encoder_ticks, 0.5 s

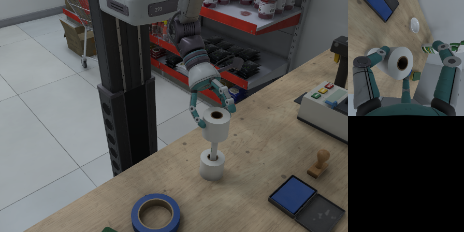R joints 15 70 133 -73 58, 457 -104 200, 75 -20 -63, 11 -90 41, 80, tips 0 -41 123, 51 30 123, -35 20 126. Torso joints 941. Camera 804 -549 627, -59 53 -61, 66 75 0
2216,2841,3556,1213,2707,80,0,-41,123,51,30,123,-35,20,126,941

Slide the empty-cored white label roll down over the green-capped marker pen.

2213,2976,3453,1174,2694,65,0,-19,118,52,30,123,-10,6,119,941
